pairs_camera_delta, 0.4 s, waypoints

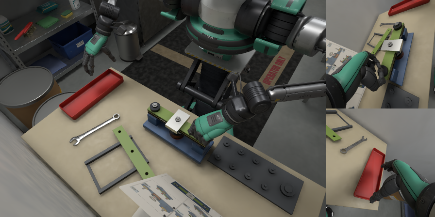R -259 -182 876, 4 60 80, -74 55 -38, 96, tips 15 -12 123, 21 106 124, 4 106 125, -13 107 122, -28 104 102. L 130 89 661, 5 59 81, 99 -13 4, 3, tips 18 -33 106, 19 -59 108, 7 -44 65, -10 -41 58, -22 -40 53. Base. Camera 1542, -3 -60 -80

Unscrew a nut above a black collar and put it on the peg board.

R: position x=+0 y=+0 z=+0 thumb thumb_x=+0 thumb_y=+0 thumb_z=+0 | L: position x=+2 y=+0 z=-1 rotation rx=-1.5 ry=-26.1 rz=-35.3 grip=-3 thumb thumb_x=+2 thumb_y=-13 thumb_z=-6 index index_x=+2 index_y=+14 index_z=-8 middle middle_x=+0 middle_y=-1 middle_z=-2 ring ring_x=+0 ring_y=-1 ring_z=-2 little little_x=+0 little_y=-1 little_z=-1 | base forward=+0 left=+0 turn_left=+0.0
